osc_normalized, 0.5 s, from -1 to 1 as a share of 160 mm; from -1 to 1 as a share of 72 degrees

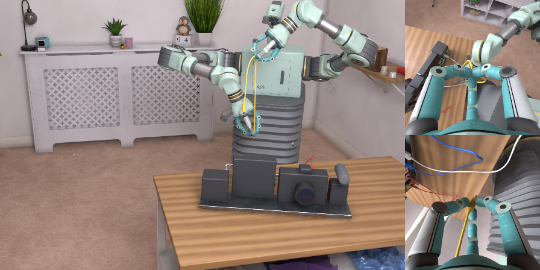R 446 -39 167, -6 45 -89, -98 -19 -4, 15, tips 0 -15 146, 13 8 147, -13 8 147. L 466 -44 468, 25 -66 -71, -49 -71 50, 0, tips 0 8 133, 6 -4 133, -7 -4 133. Base. Camera 2255 97 854, -92 -17 -36, -19 98 2

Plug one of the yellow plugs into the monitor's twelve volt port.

[0.000, 0.000, 0.000, 0.000, 0.000, 0.000, 1.00, 0.000, 0.059, -0.028, -0.069, -0.039, -0.042, 0.073, -0.038, -0.042, 0.000, 0.000, 0.000, 0.000, 0.000, 0.000, 0.83, 0.000, 0.000, 0.000, 0.000, 0.000, 0.000, 0.000, 0.000, 0.000, 0.000, 0.000, 0.000]
